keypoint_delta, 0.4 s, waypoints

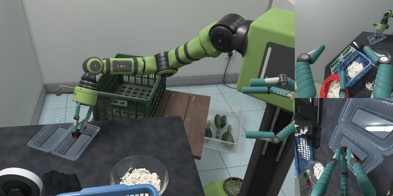R -248 703 767, -24 76 -60, -67 32 67, 18. L 180 324 424, -98 11 16, 18 20 96, 102. Camera 1524, 0 59 80, 100 0 0

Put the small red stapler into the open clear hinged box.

R502534502488507513512495489 L500500500
